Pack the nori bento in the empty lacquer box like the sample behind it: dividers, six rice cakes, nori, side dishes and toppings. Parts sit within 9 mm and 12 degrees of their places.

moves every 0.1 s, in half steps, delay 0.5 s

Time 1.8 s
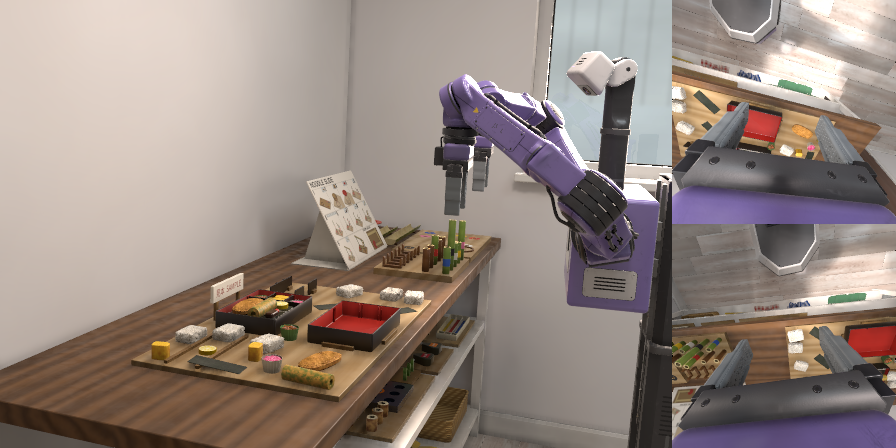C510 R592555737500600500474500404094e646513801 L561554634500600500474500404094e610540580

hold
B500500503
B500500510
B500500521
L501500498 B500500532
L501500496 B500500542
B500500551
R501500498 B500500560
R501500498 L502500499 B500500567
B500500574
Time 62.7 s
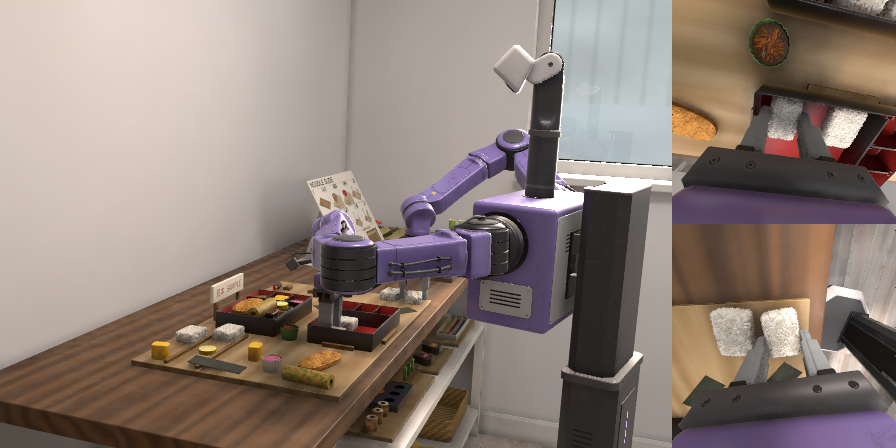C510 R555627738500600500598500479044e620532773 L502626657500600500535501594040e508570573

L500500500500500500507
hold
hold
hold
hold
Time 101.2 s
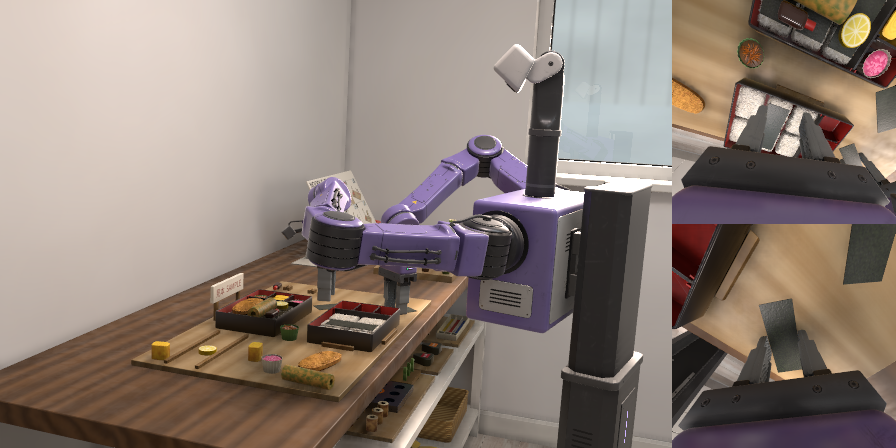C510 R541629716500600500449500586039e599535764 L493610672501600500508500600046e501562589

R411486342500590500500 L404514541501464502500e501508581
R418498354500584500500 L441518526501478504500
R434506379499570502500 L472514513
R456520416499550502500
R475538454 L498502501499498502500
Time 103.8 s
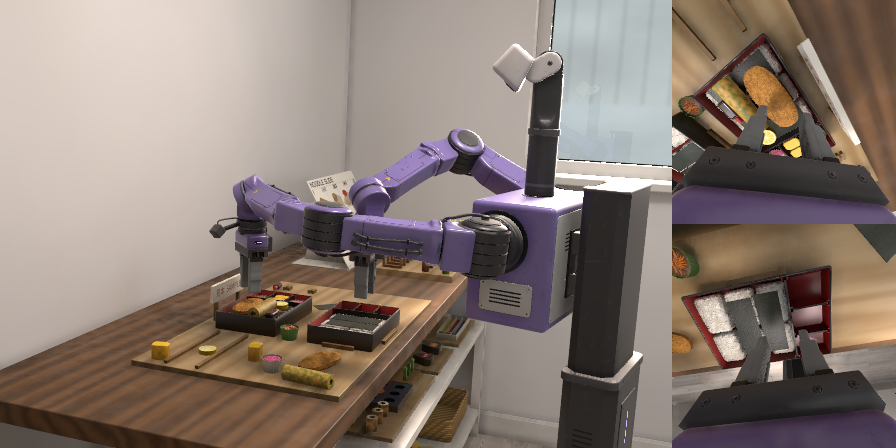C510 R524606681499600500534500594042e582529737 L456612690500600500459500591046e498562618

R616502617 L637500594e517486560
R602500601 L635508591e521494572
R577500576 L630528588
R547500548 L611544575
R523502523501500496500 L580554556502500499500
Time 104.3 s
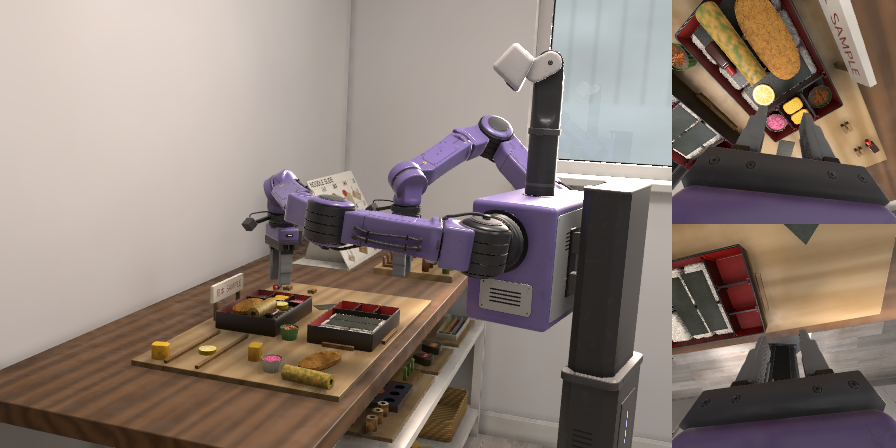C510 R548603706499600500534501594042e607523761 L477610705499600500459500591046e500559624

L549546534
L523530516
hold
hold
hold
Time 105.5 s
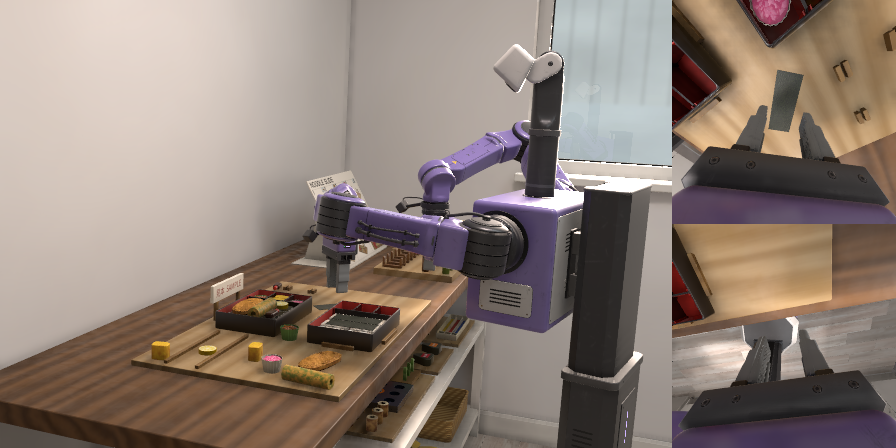C510 R563603721500600500534500594042e627526771 L505620724500600500459500591046e505560640

L500542500
L502528499
L501516498
hold
hold
L500502500500500500497
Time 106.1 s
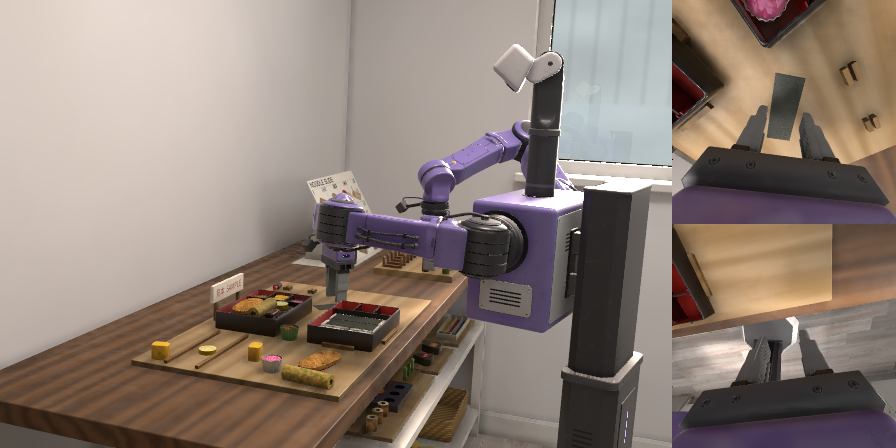C510 R563603721500600500534500594042e627526771 L505628724500600500459500591046e505566641

hold
L499502502500500500497
hold
L499502502500500500497
hold
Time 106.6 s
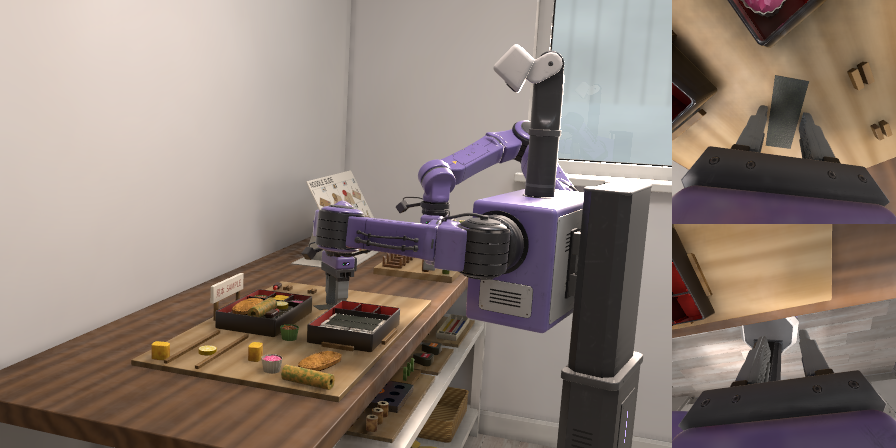C510 R563603721500600500534500594042e627526771 L505630724500600500460500591046e505567641

hold
hold
L499482498
L500460492500502500500
L500426467500510500500e486464465
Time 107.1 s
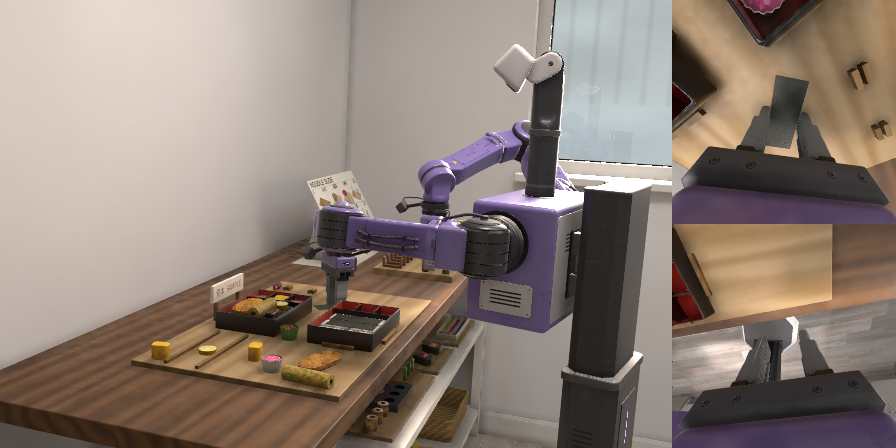C510 R563603721500600500534500594042e627526771 L505630724500600500460500591038e505567641

L505406435500520500500e477456436
L506416390500534500500e468462394
L507444355500544500500e467478359
L510476329498552499500e473496334
L510490321498556499500e487510327
L511498317498556499500e505520323
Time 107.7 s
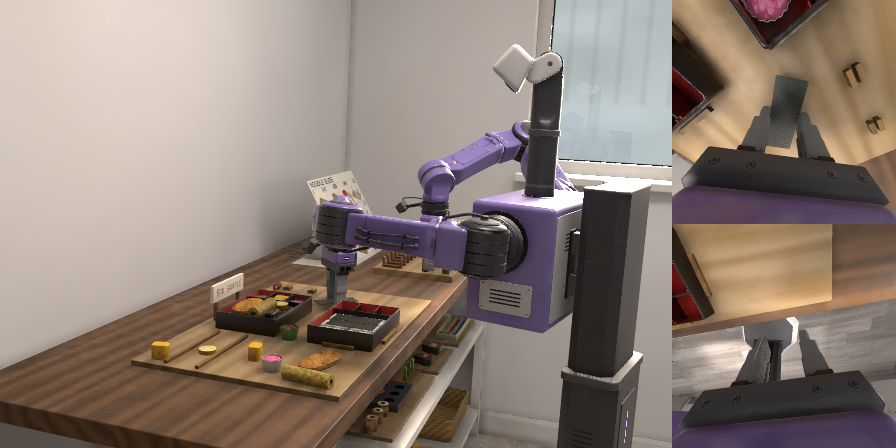C510 R563603722500600500534500594042e627526771 L506623722500600500462500593038e503562636

L512500319498556499500
L511500323498554499500
L511502333496552499500
L510504368496542499500
L508512407497530497500
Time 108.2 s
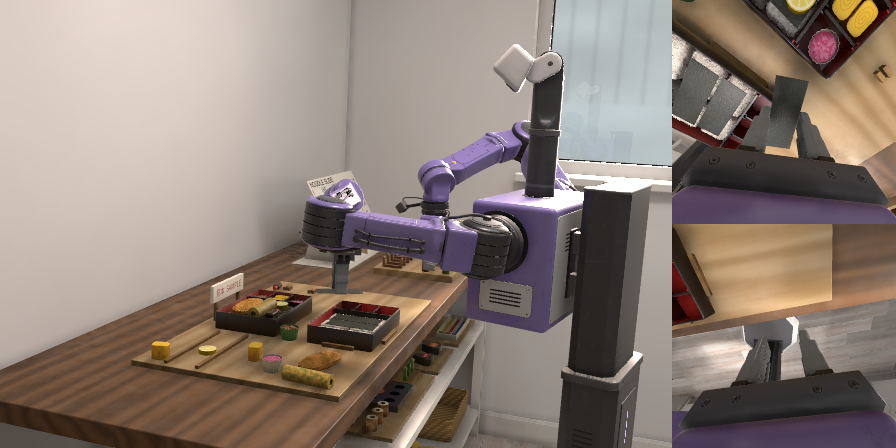C510 R563603721500600500534500594042e627526771 L507614691499600501494499600038e498560603

L505528450
L502544478498508499500
L500548492
L499540498
hold
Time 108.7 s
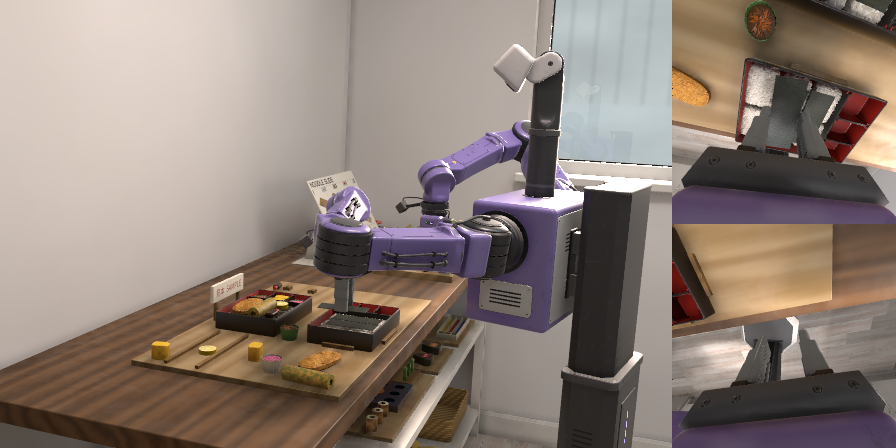C510 R563603721500600500534500594042e627526771 L509614657499600501530499595038e508564572

L500510500
hold
hold
hold
hold
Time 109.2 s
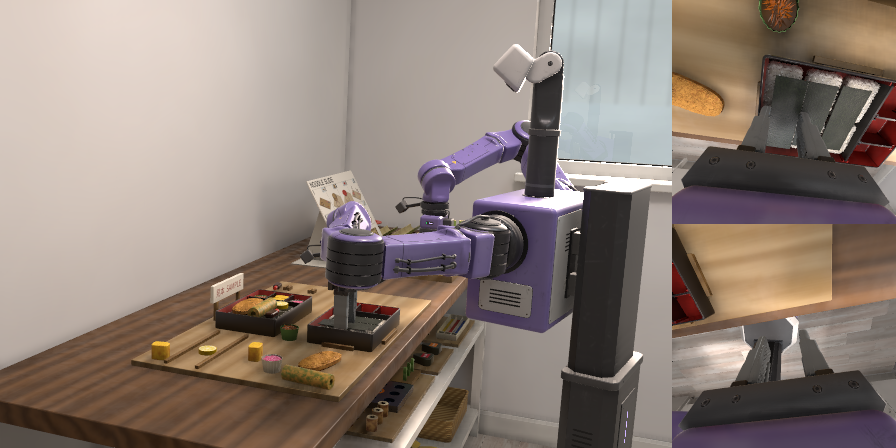C510 R563603721500600500534500594042e627526771 L509622653500600500535500594038e510567569

L499500498500498500503
hold
L499498498
L500484500
L498468499
L489456501
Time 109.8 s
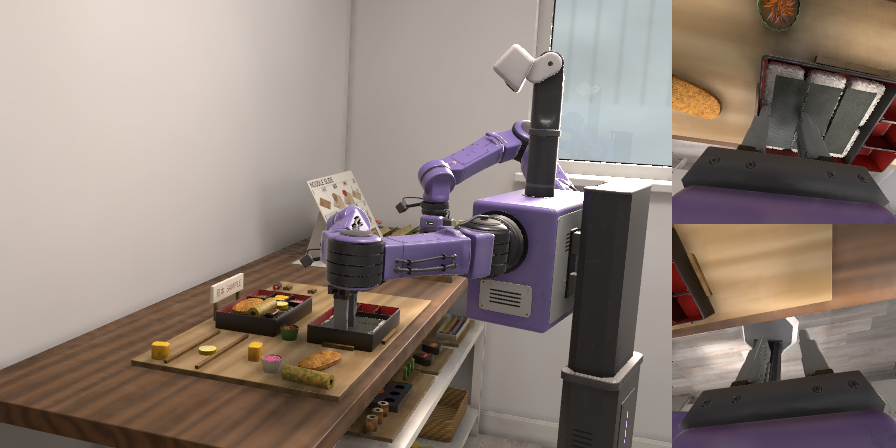C510 R563603721500600500534500594042e627526771 L509623653500600500535500594041e510567569

L472456505e494496507
L437468510
L405484514501500498505
L379500518
L373512518
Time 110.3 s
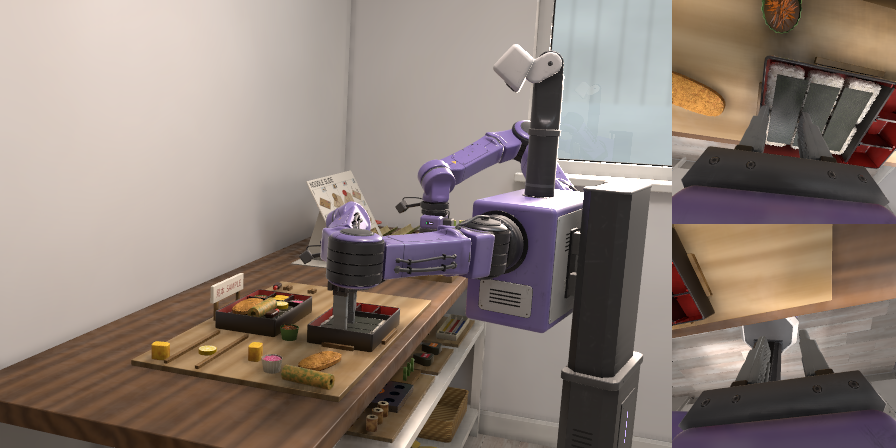C510 R563603721500600500534500594042e627526771 L509619653500600500534500594041e510565569

L395526514499502502500
L425534509
L459530506
hold
hold
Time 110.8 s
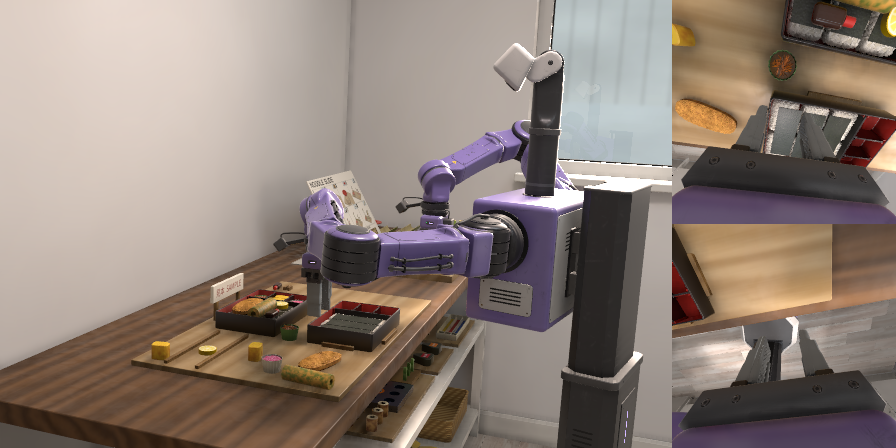C510 R563603721500600500534500594042e627526771 L490615656501600500534500594046e507565574

hold
hold
hold
hold
L501510498
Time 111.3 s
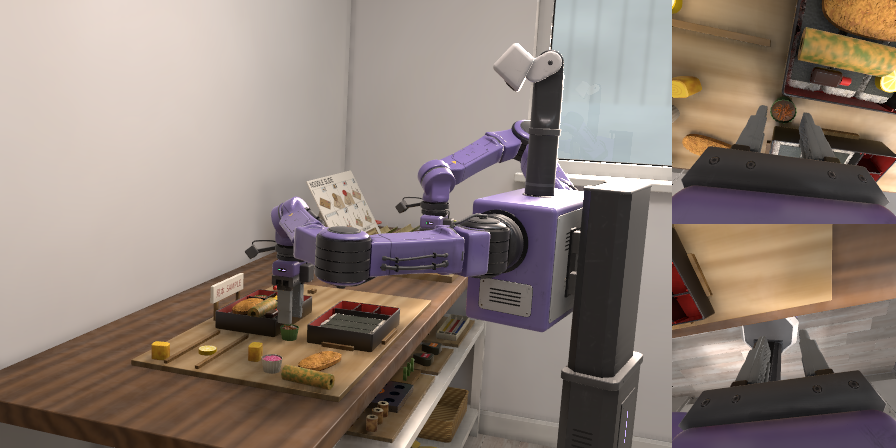C510 R563603721500600500534500594042e627526771 L480620657500600500535500594046e505567577

L501518498
L501526498
L500526500
L500518500
hold
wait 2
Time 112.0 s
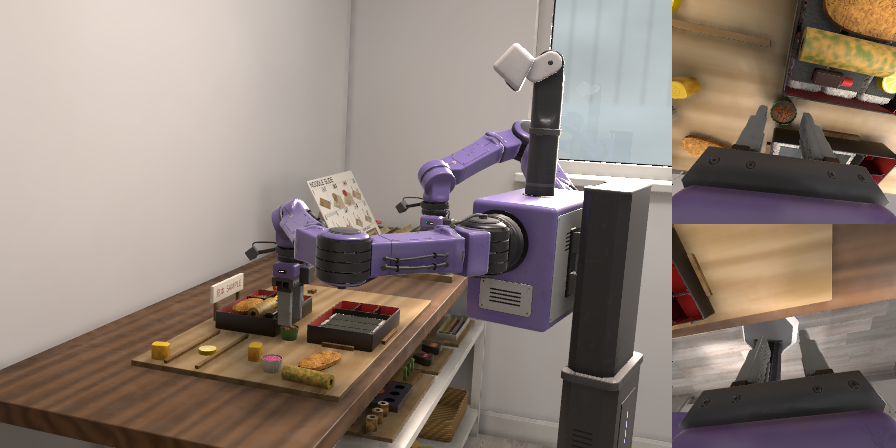C510 R563603721500600500534500594042e627526771 L480621657500600500535500594046e506567577

L500500500500500500497
hold
L500500500500500500497
hold
L500500500500500500497
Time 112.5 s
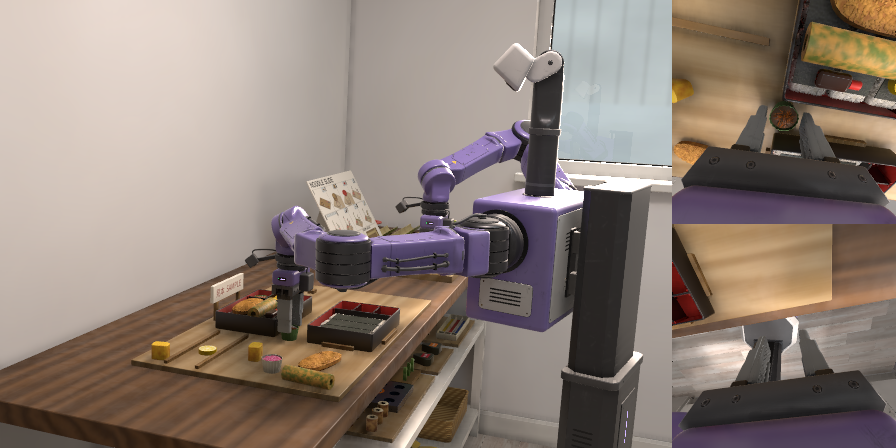C510 R563603721500600500534500594042e627526771 L480625657500600500535500594046e506568577

hold
hold
hold
hold
hold
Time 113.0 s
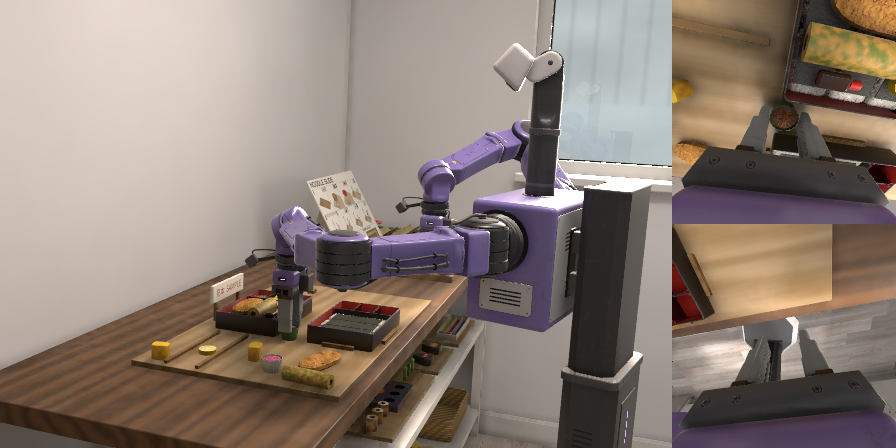C510 R563603721500600500534500594042e627526771 L480625657500600500535500594038e506568577

L503484503
L510464511e497496505
L527432532
L549410556
L574416588
L593440609e469466587
L605472621e470476608
L606488623
